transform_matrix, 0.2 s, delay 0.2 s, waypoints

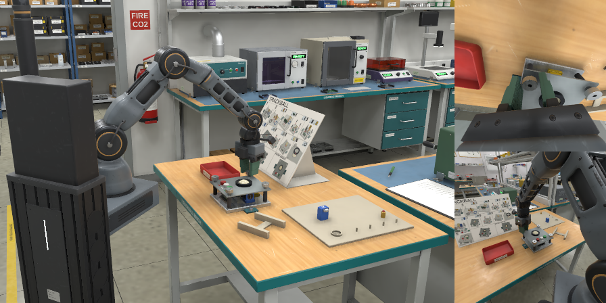R 410 -338 86, 0 0 -100, -31 -95 0, 32. Base. Camera -1088 -962 666, 86 41 -30, 43 -90 0
matrix: 0.952 -0.305 0.005 0.410 -0.305 -0.952 0.000 -0.338 0.005 -0.001 -1.000 0.086; gripper: 0.032
base: 0.000 0.000 0.000

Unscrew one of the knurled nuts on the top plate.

matrix: 0.950 -0.313 0.005 0.410 -0.313 -0.950 -0.002 -0.337 0.005 0.000 -1.000 0.086; gripper: 0.015
